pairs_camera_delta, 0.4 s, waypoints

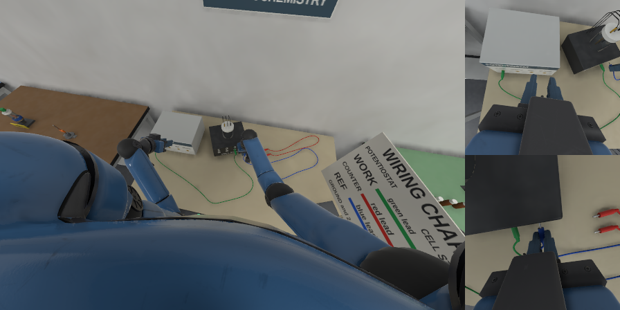R 73 -13 954, -3 33 94, 98 -19 10, 11. L -324 -64 771, 20 -19 96, 95 26 -15, 24. Base. Camera 882, 0 -48 -87

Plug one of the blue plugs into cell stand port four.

R: position x=-1 y=+0 z=+1 rotation rx=+0.0 ry=+0.1 rz=+0.2 grip=-11 | L: position x=+0 y=+0 z=+0 | base forward=+0 left=+0 turn_left=+0.0
